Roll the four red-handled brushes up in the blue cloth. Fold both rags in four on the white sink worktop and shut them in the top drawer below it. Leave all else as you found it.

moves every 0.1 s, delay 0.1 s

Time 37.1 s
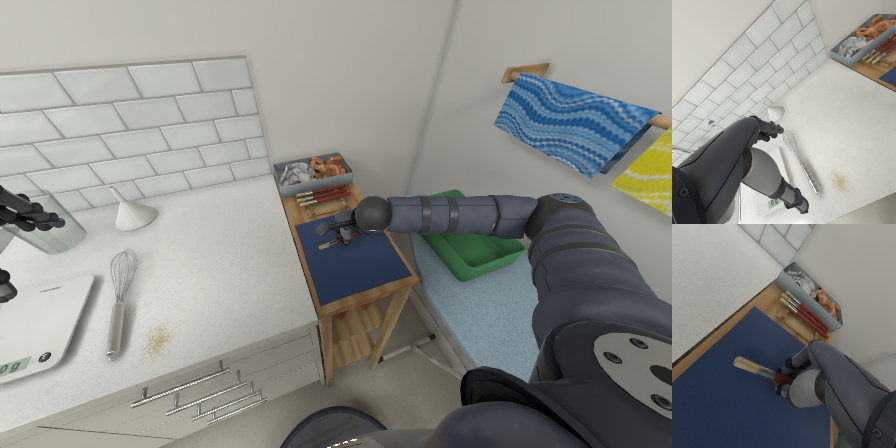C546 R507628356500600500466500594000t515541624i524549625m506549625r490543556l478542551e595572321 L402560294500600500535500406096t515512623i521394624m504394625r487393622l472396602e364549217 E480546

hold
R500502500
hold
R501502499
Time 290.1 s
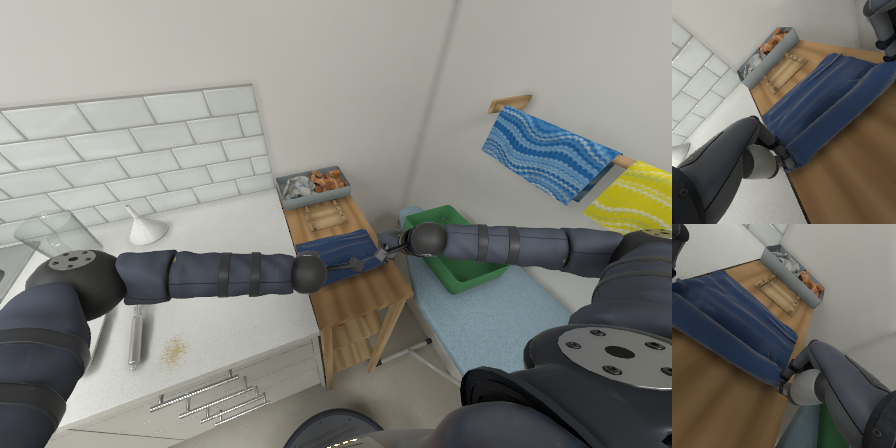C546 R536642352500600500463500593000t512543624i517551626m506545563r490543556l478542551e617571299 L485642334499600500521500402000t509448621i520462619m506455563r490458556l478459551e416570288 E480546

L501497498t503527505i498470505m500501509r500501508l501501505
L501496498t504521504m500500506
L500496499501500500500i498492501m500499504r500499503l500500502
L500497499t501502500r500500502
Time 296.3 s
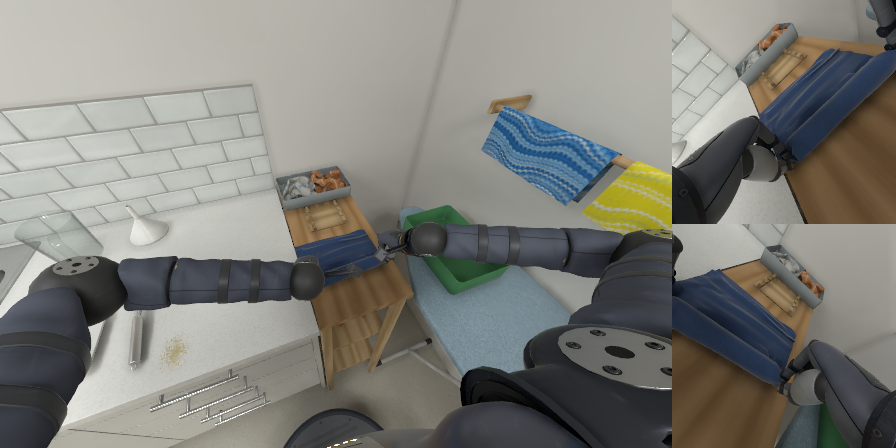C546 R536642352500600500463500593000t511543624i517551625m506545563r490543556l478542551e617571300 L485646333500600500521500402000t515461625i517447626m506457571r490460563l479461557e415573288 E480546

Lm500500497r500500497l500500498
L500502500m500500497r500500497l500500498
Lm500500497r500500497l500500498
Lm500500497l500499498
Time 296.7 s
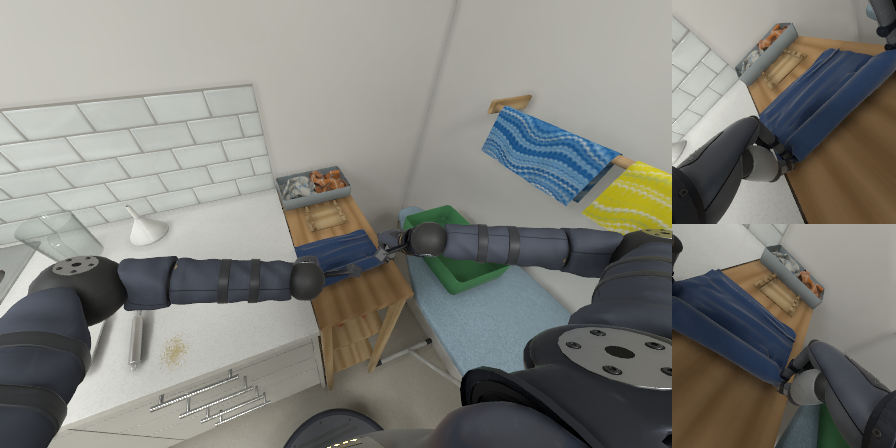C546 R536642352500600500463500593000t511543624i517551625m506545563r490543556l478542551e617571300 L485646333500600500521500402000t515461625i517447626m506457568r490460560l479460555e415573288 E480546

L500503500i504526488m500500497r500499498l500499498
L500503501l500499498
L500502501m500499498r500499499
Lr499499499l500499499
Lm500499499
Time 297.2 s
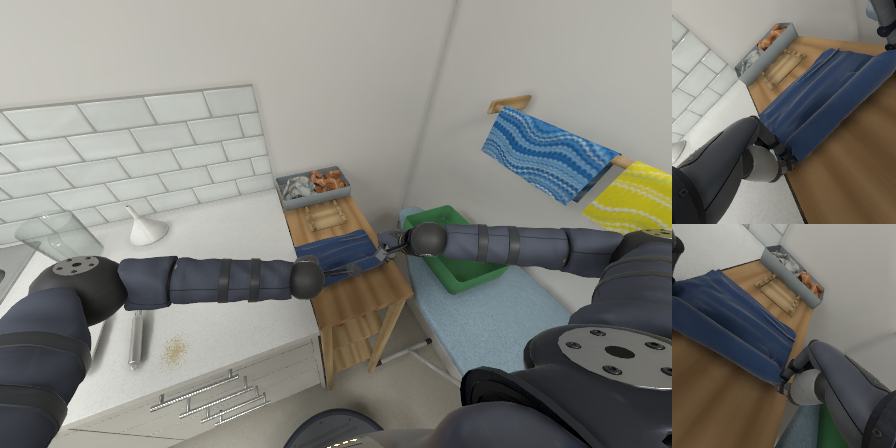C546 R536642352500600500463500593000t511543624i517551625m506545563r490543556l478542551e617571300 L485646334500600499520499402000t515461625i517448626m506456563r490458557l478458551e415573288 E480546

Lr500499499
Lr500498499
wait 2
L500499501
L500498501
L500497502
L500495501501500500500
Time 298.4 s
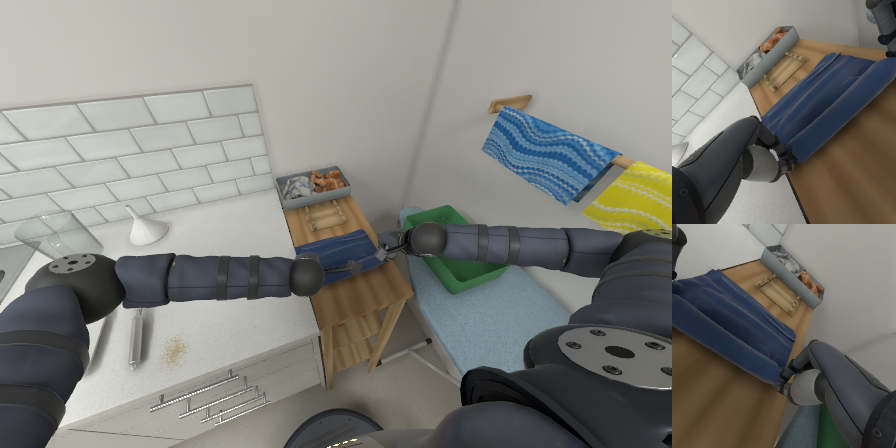C546 R536642352500600500463500593000t511543624i517551625m506545563r490543556l478542551e617571300 L485644334500600500520500402000t515461625i517448626m506455563r490457556l478458551e415572288 E480546

hold
Rt512525486i505478485 L499499500
Rt509519491i502491493
Ri502491494
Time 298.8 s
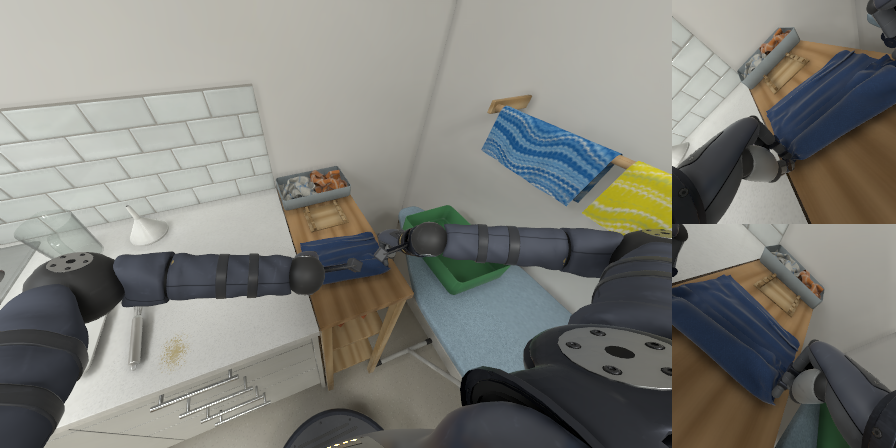C546 R536642352500600500463500593000t509558617i521528615m506547562r490543556l478542551e617571299 L485643334500600500520500402000t515461625i517448626m506455563r490457556l478458551e415571288 E480546

L500500500
Ri502490492
Ri503488491
Rt510520489
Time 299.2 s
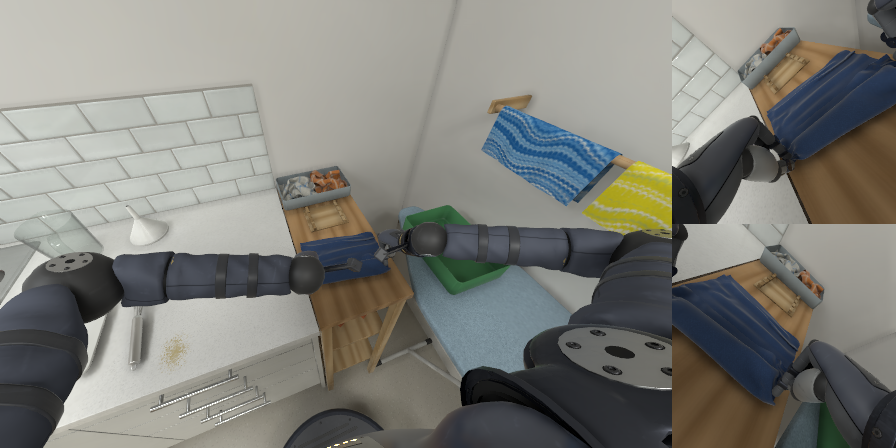C546 R536642352500600500463500593000t508557619i521530616m506547563r490543556l478542551e617571299 L485643334500600500520500402000t515461625i517448626m506455563r490457556l478458551e415571288 E480546

hold
hold
R499499501 L500498501
R498498503 L499497503
R498496504 L499496504500500501500
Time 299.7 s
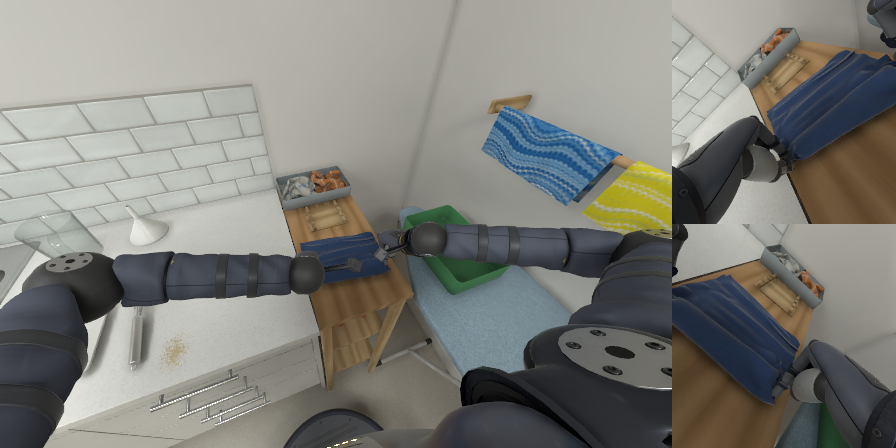C546 R536642352500600500463500593000t508557619i521530616m506547563r490543556l478542551e617571300 L485643335500600500520500402000t515461625i517448626m506455563r490457556l478458551e415571288 E480546

R498496504 L498495505
R497496505 L499494505
R497495506500500501500 L499495505
R497495507 L498495506
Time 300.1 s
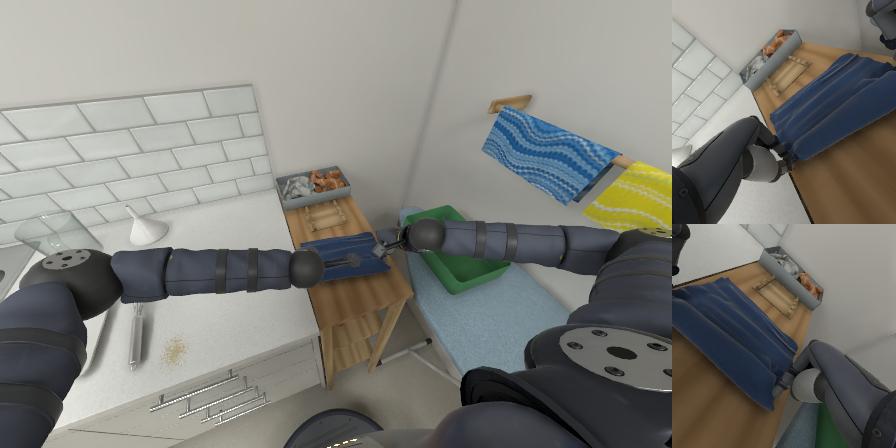C546 R535641354500600500463500593000t508557619i521530616m506547563r490543556l478542551e616572301 L484641337499600500520500402000t515461625i517448626m506455563r490457556l478458551e415570288 E480546

R496496507 L497495507
R496496508 L497496508
R497497508t507487506i496521510m500497504r500499504l501499503 L497497508
R497497508m500496507r500498506l501498505 L497497508e500495501
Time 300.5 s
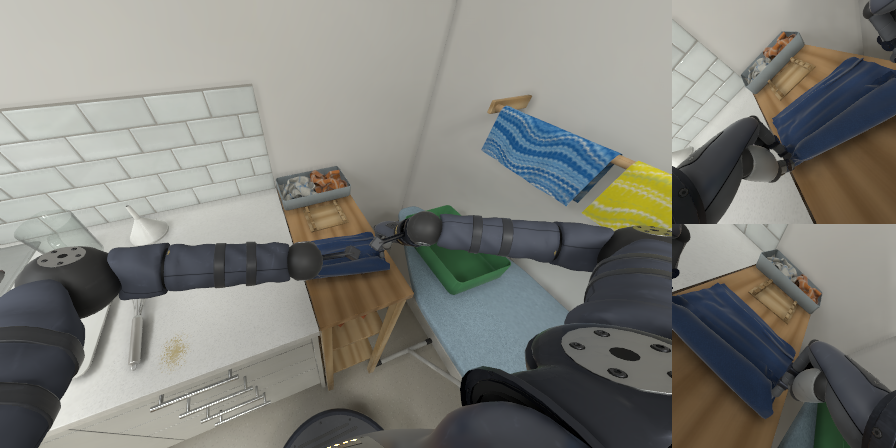C546 R534639357500600500463500593000t508557619i521530616m506547563r490543556l478542551e615572302 L483639340499600500521500402000t515461625i517448626m506455563r490457556l478458551e415568289 E480546

R497498508t507488504i497519508m500497508r500498507l501498506 L497497509e500495501
R497498508t508502498i501503501 L497498508e501497501
R497499507t507498501i500507503m500500501r500500499l501500500 L497499507
R498499507t506497501i500507503m500500498l500501498 L497500507
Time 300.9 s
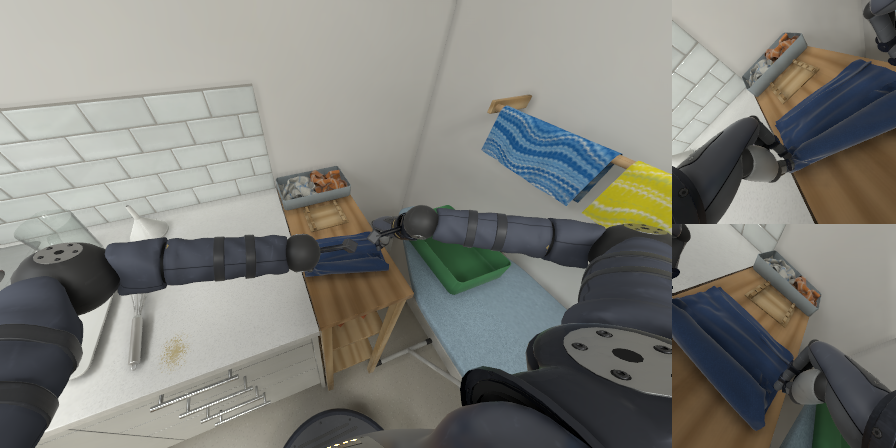C546 R532638361499600500463500593000t508549621i519540622m506544570r490541563l479539557e613573304 L482638343499600500520500402000t515461625i517448626m506455563r490457556l478458551e415567289 E480546

R498499507i500507503 L497500506
R498499506t505493503i500510504m500499500r500500501l500500501 L498500505
R498500505t504494502m500500503r500500502l500499502 L498499505
Rr500499503l501499503
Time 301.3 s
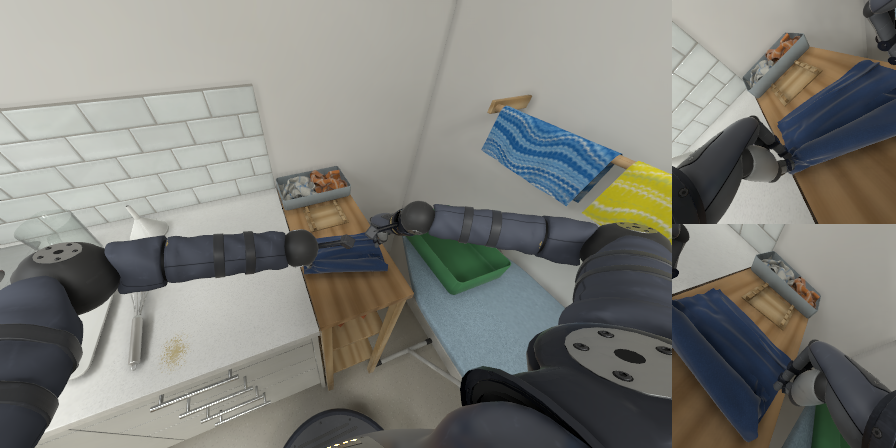C546 R532638364500600500463500593000t508549621i519541622m506544569r490541561l478540555e612573305 L481638346499600500520500402000t515461625i517448626m506455563r490457556l478458551e415567289 E480546

Rm500500503
R500499500t504496502i501506502r500500502
Rt503496501r500500501
L500500500
hold
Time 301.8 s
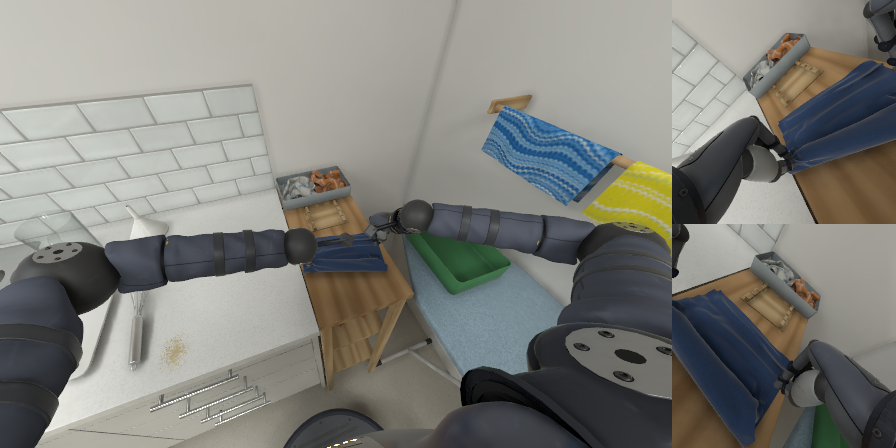C546 R531638364500600500463500593000t509547621i520544623m506543573r490540565l479539558e612574306 L480637347499600500520500402000t515461625i517448626m506455563r490457556l478458551e415567289 E480546

Rt503498501i501505502m500500499r500500499l500500499
Ri502504502m500500498r500501498
Rm500500497r500501498l500501498
Rr500500498
Rt502499501m500500498r500500498
R500500498t501496501i500505502m500500499r500500499
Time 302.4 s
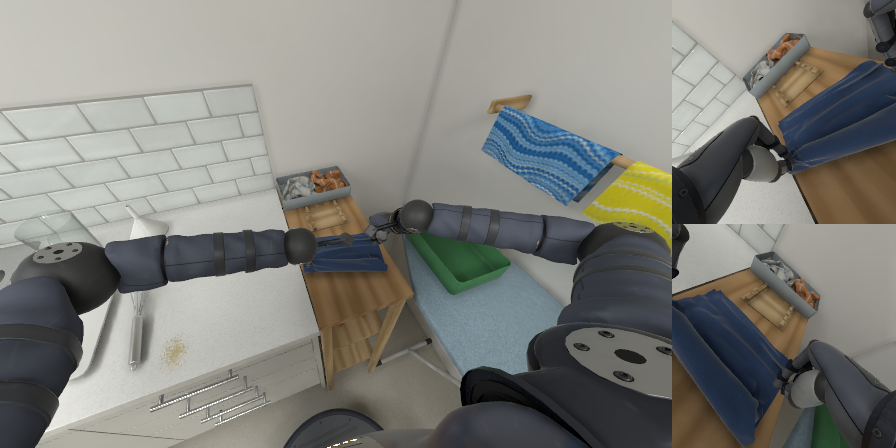C546 R531638364500600500463500593000t510547621i521545624m506543570r490541563l479540557e612574306 L480637347499600500520500402000t515461625i517448626m506455563r490457556l478458551e415567289 E480546

R502499495t501488502i499512503m500500502r500500502l500499501
R503498492t501480502i498520503m500500505l500499503
R504498491500499500500t502481501i497519501r500500502
R505499490t502488501r500500502
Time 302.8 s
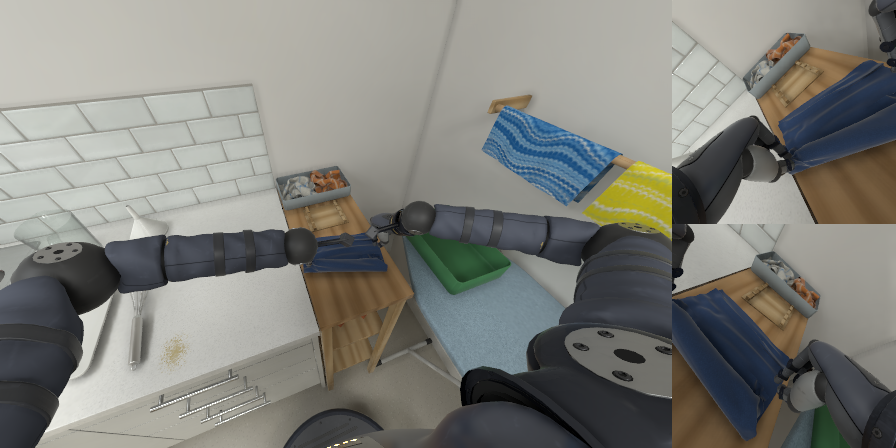C546 R532637362500600500463500593003t511533623i520558628m506543573r490541564l478539558e613573304 L480637347499600500520500402000t515461625i517448626m506455563r490457556l478458551e415567289 E480546

R505499489t502495501i498507498
R505499489t502499501i499502499
R505500488500501499500i498500499
R505500488500502499500
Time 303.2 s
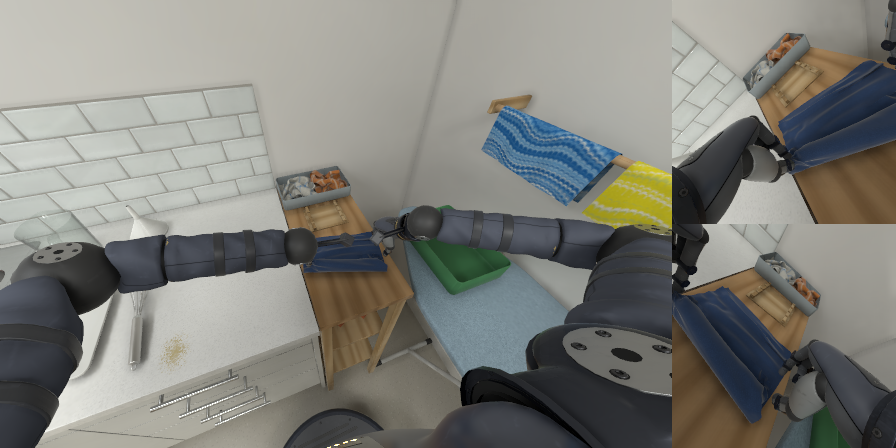C546 R534637358500600500462500593016t513525624i518569626m506543574r490541565l478539559e616571302 L480637347499600500520500402000t515461625i517448626m506455563r490457556l478458551e415567289 E480546

R505501488500503500500t501501500
R504501489500503500500
R504502490500503500500i499500500
R503501491500502500500t501500501
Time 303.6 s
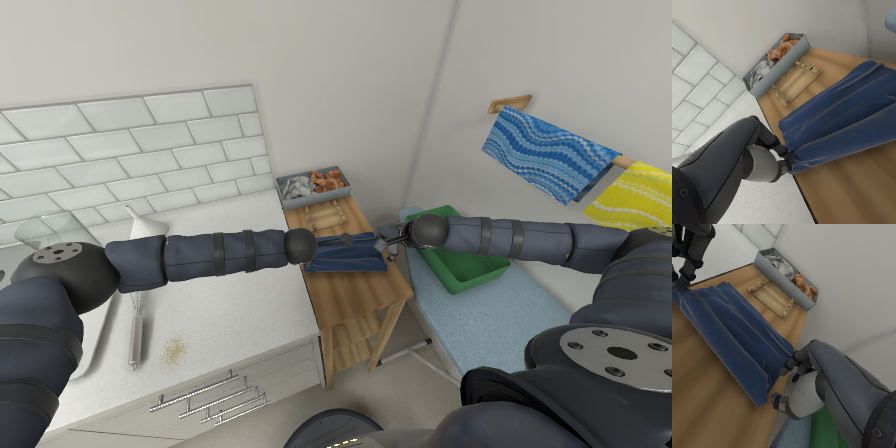C546 R536637353500600500466500594015t514525624i516568626m506543574r490541565l478539559e618570300 L480637347499600500520500402000t515461625i517448626m506455563r490457556l478458551e415567289 E480546

R503502492500502500500
R502501494t501500500
hold
hold
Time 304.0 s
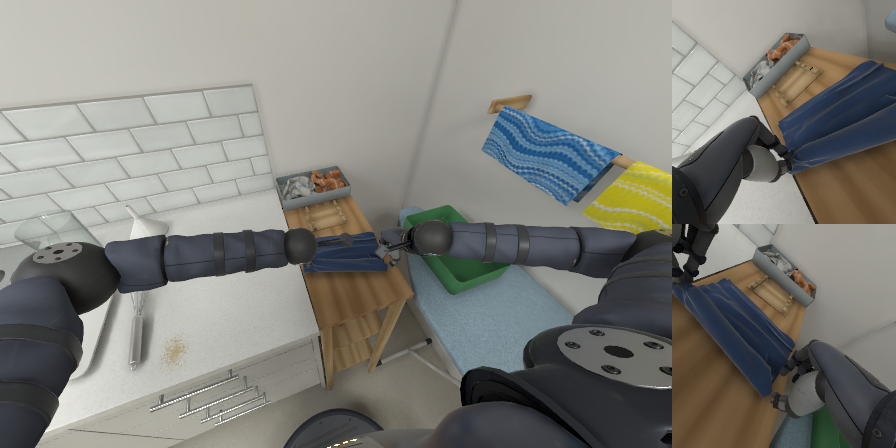C546 R538638350500600500469500595015t515525625i516568626m506543574r490541565l478539559e619569298 L480637347499600500520500402000t515461625i517448626m506455563r490457556l478458551e415567289 E480546

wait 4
R500500500
hold
hold
hold
R499501498500502500500
R499502496500504500500
R498503494500505500500
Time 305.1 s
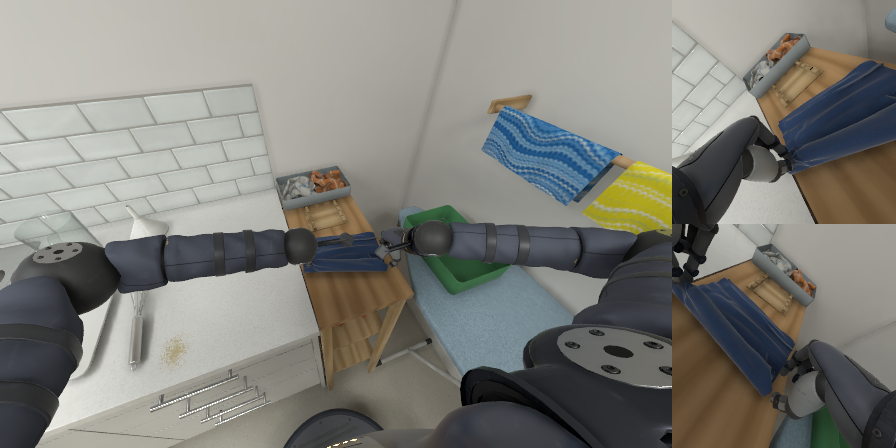C546 R537638349500600500470500596015t515526624i516568626m506543574r490541565l478539559e619570298 L480637347499600500520500402000t515461625i517448626m506455563r490457556l478458551e415567289 E480546

R498503494500505500500
R498504494500505500500
R498505495500505500500
R499507496
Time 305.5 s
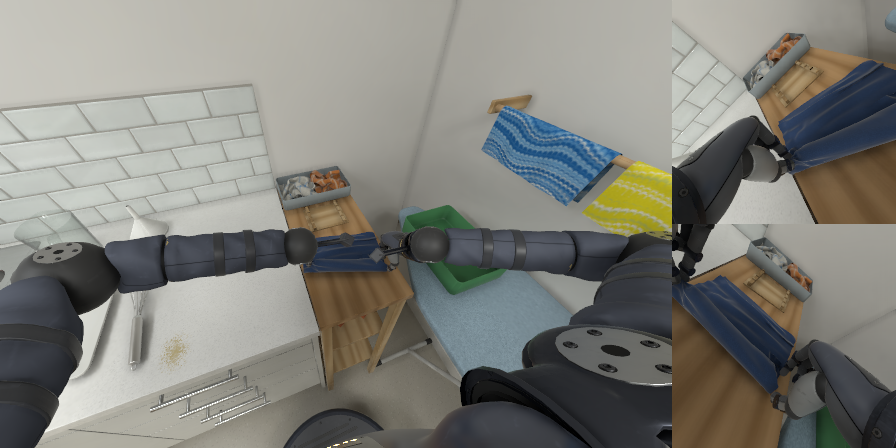C546 R537640347500600500478500597015t515526624i516568626m506543574r490541565l478539559e618572299 L480637347499600500520500402000t515461625i517448626m506455563r490457556l478458551e415567289 E480546

R499508498499501500500
R500508499
R500507500
R500506500
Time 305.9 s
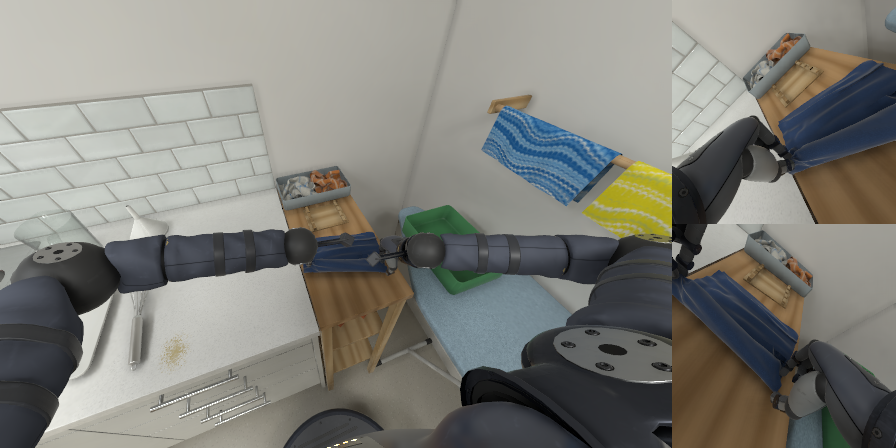C546 R536643346500600499480501598015t515526624i516568626m506543574r490541565l478539559e617574299 L480637347499600500520500402000t515461625i517448626m506455563r490457556l478458551e415567289 E480546

R499505500
R499503499
hold
R500500500
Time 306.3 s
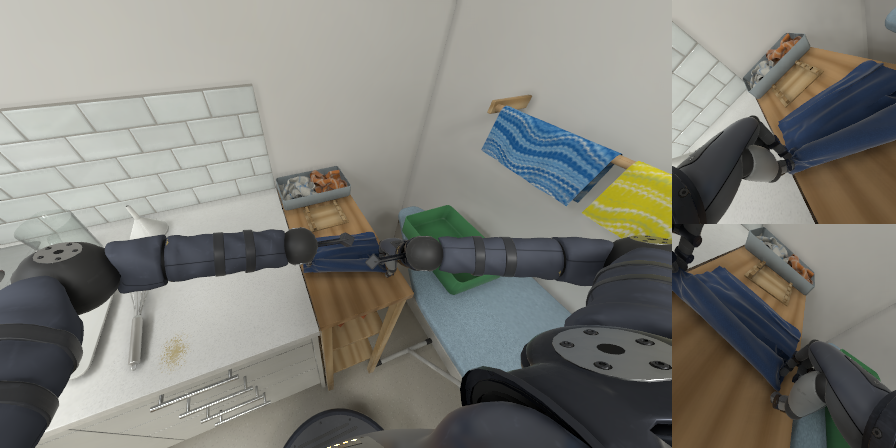C546 R536645346500600499480501598015t515526624i516568626m506543574r490541565l478539559e616575299 L480637347499600500520500402000t515461625i517448626m506455563r490457556l478458551e415567289 E480546

hold
Rt500503500i500495499
Rt500504500i500494499
Rt500504500i500495500
Rt500504500i500497500
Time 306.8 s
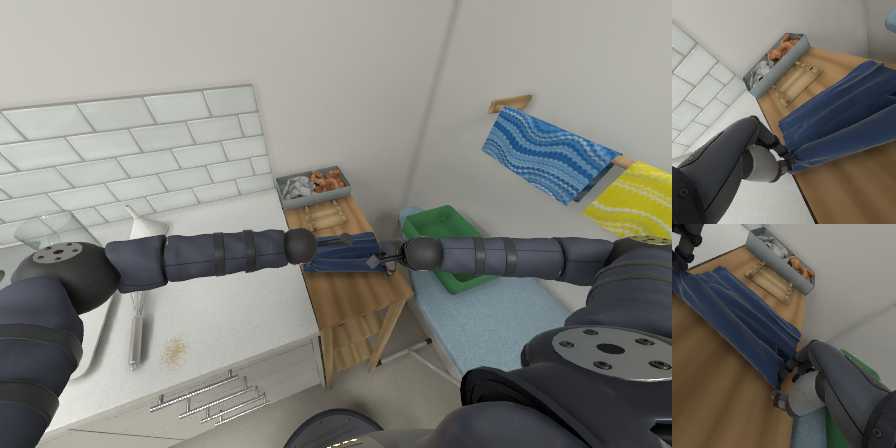C546 R536645346500600499480501598009t515529624i516563625m506543574r490541565l478539559e617575299 L480637347499600500520500402000t515461625i517448626m506455563r490457556l478458551e415567289 E480546

Rt500503500i500496500
Rt500503500i500495500
Rt500503500
Rt500504500i501496500
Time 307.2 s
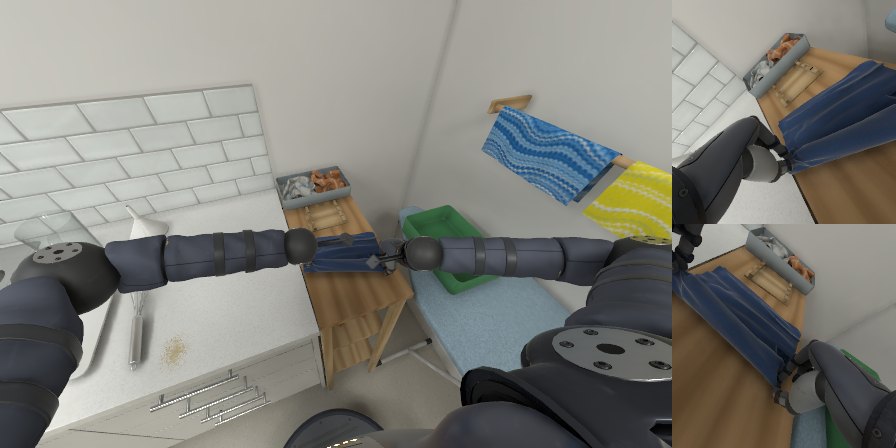C546 R536645346500600499480501598004t515532624i516559625m506543574r490541565l478539559e617575299 L480637347499600500520500402000t515461625i517448626m506455563r490457556l478458551e415567289 E480546

Rt500504500i501495500
Rt500504500
Rt499504500i500495500
Rt499504500i500495499
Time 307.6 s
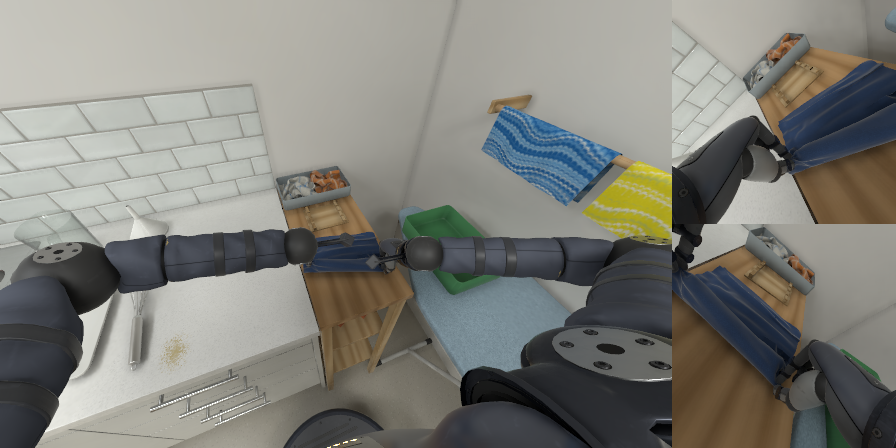C546 R536645346500600499480501598000t515537624i517554626m506543574r490541565l478539559e617575299 L480637347499600500520500402000t515461625i517448626m506455563r490457556l478458551e415567289 E480546

Rt500504500i501495499
Rt500505500i501495499
Rt500506500
Rt500507499
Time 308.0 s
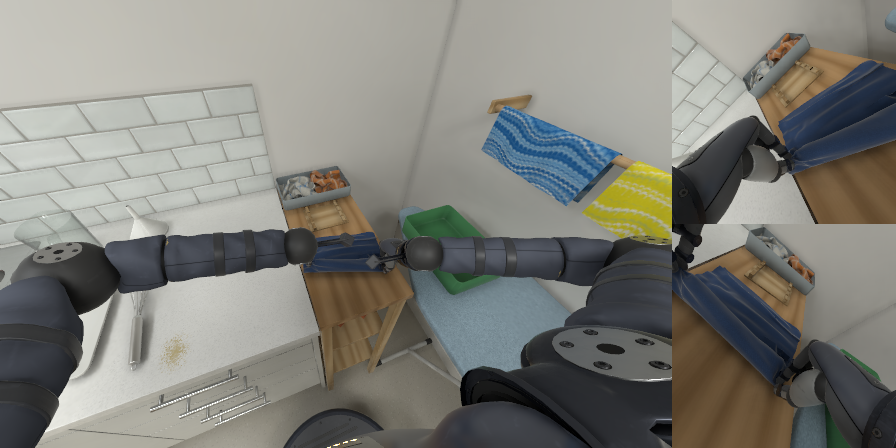C546 R536645346500600499480501598000t515539625i517551625m506543574r490541565l478539559e617575299 L480637347499600500520500402000t515461625i517448626m506455563r490457556l478458551e415567289 E480546

Rt500508499i500497499
Rt501510496i501492497m500500499
Rt503517493i503484493m500500497r500500497l501500498
Rt503524490i504477490
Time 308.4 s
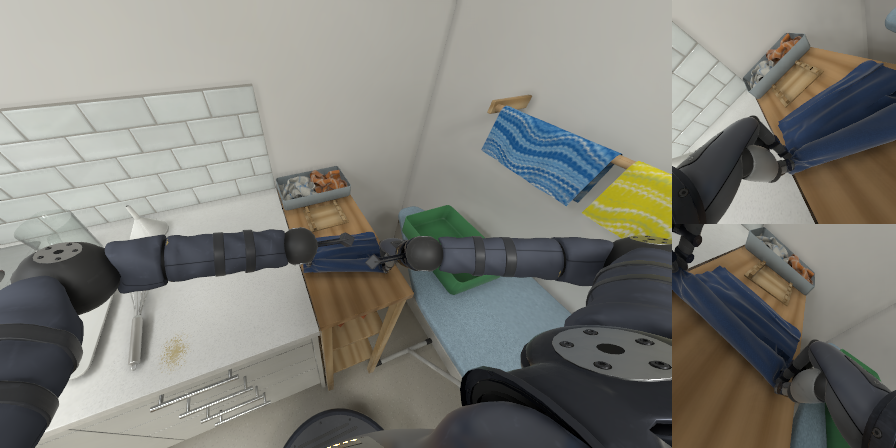C546 R536645346500600499480501598000t514540626i517550625m506544573r490541565l478539559e617575299 L480637347499600500520500402000t515461625i517448626m506455563r490457556l478458551e415567289 E480546

Rm500500497r500500497l501500497
Rm500500497r500500497
Rm500500497l501500498
Rm500500497r500500497l500500498
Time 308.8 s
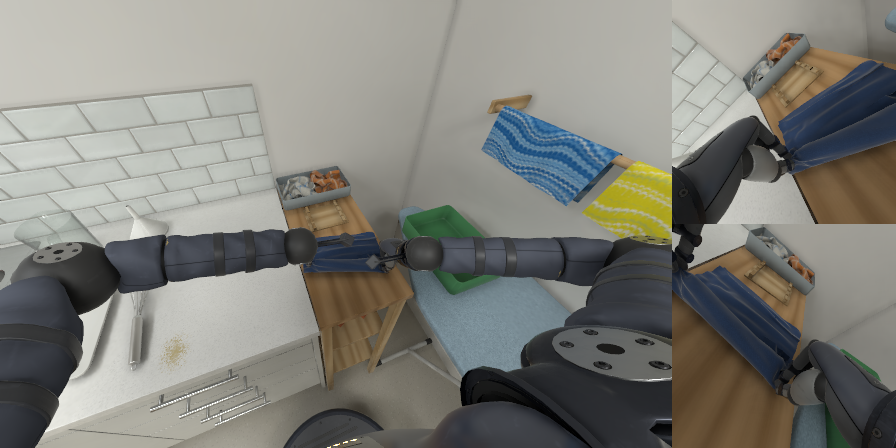C546 R536645346500600499480501598000t512540625i518547624m506544569r490540561l479539556e617575299 L480637347499600500520500402000t515461625i517448626m506455563r490457556l478458551e415567289 E480546

Rm500500497l500500498
Rm500500497r500501497l500500498
Rm500500497l500501498
hold
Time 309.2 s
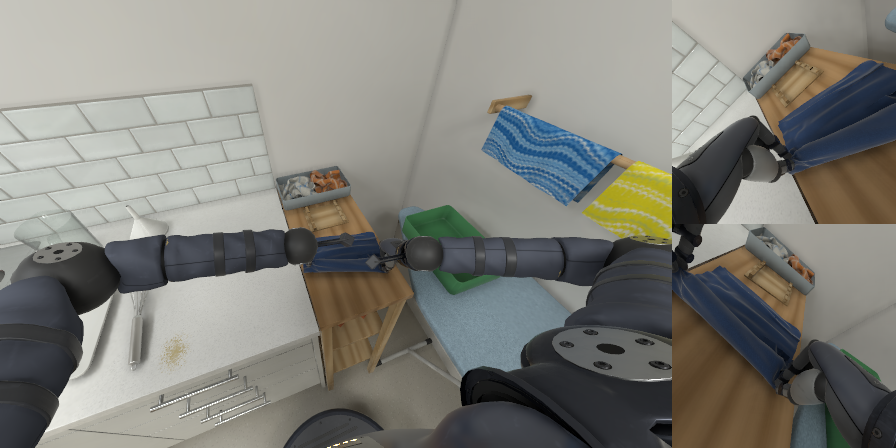C546 R536645346500600499480501598000t512540625i518547624m506544565r490541558l479539553e617575299 L480637347499600500520500402000t515461625i517448626m506455563r490457556l478458551e415567289 E480546

Rm500501498r499501498l500501499
Rl500501499
Rm500501499r500501499l500501499
Rr500501499l500501499
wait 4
R499498501
R499497502501499500500
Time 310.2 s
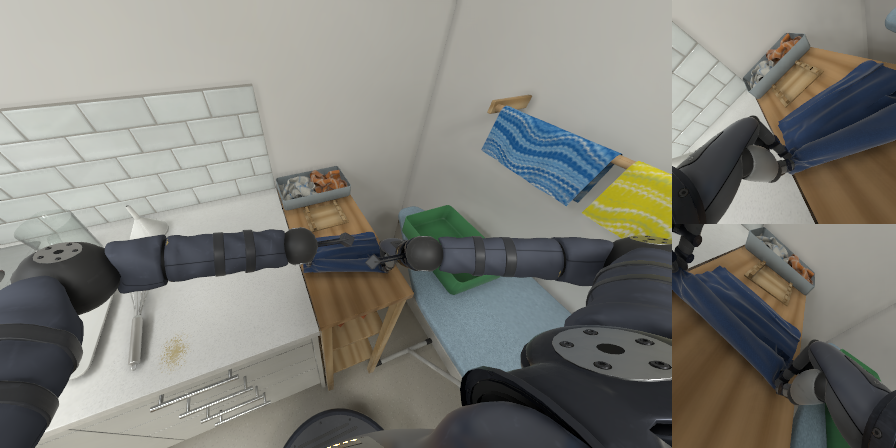C546 R536645346500600499480501598000t512540625i518547624m506545563r490543556l478542551e616575299 L480637347499600500520500402000t515461625i517448626m506455563r490457556l478458551e415567289 E480546

R499496503501498500500
R499495503500498500500
R499494503500498500500
R499494504500498500500
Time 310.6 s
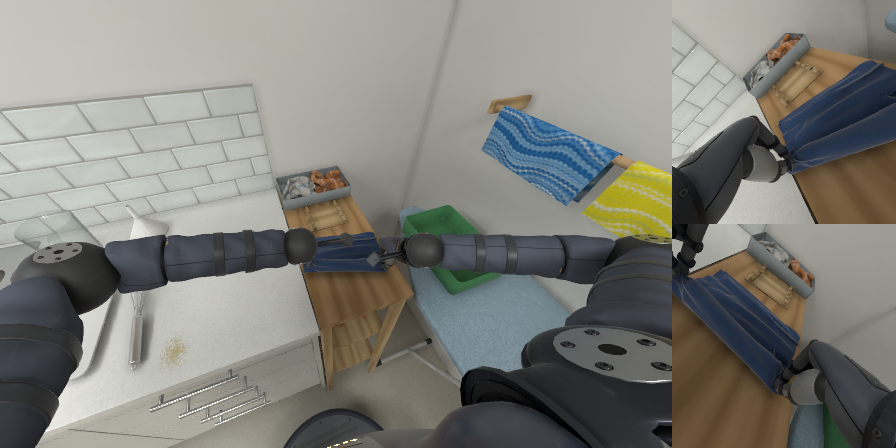C546 R536643348500600500477500597000t512541625i518547624m506545563r490543556l478542551e617574299 L480637347499600500520500402000t515461625i517448626m506455563r490457556l478458551e415567289 E480546

R498494505500498500500
R498495506500498500500t503502499i499504501m500500501r500500501l500500501
R498496506500497500500m500499505r500499504l501499504
R498496506500497500500t502503499i500501500m500499507r500498507l501498505
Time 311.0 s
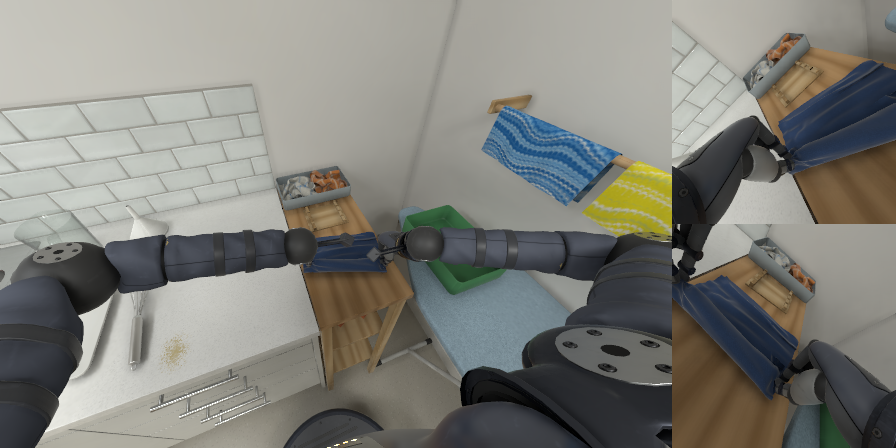C546 R535641350500600500473500596000t513540625i517552626m506544565r490542557l478541552e616573300 L480637347499600500520500402000t515461625i517448626m506455563r490457556l478458551e415567289 E480546

R498496506500498500500t502506498i501496499r500499505
R498497505500498500500m500500502r500500502
R499498504i501495498m500500499r500500499
R499498504501499500500r500500499l500500499
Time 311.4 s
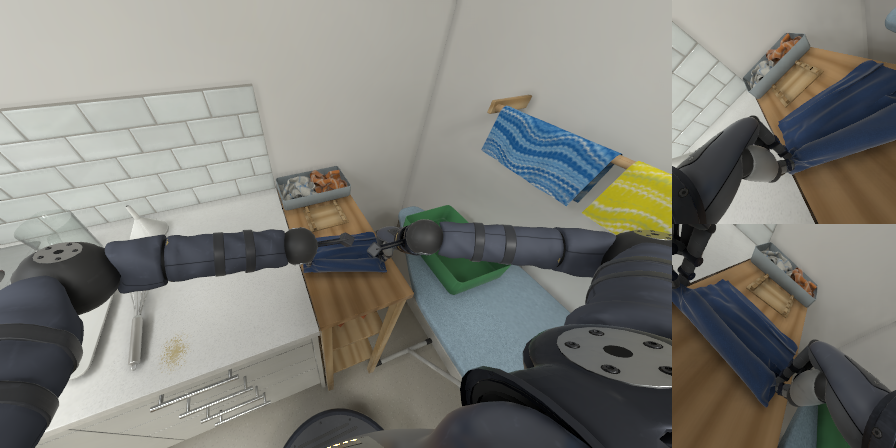C546 R534639352500600500470500596000t513541624i518552626m506544570r490541562l479540556e616573301 L480637347499600500520500402000t515461625i517448626m506455563r490457556l478458551e415567289 E480546

hold
R499499500500499500500i500496499
hold
R500500500
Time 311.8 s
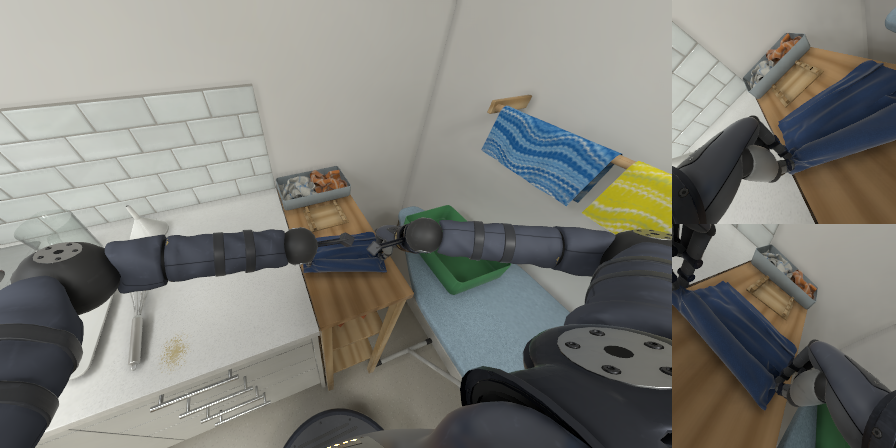C546 R534639353500600500469500595000t513541624i517552626m506544568r490541561l478540555e616573301 L480637347499600500520500402000t515461625i517448626m506455563r490457556l478458551e415567289 E480546

Rt501504498i501496498
R501500498500501500500t501499499i500502500m500500501r500500501l501500501
R501500496500502500500t501488500i499513501m500500504r500500502l501500502
R501499495500503500500t501482500i499519500m500500506r500499505l500500502
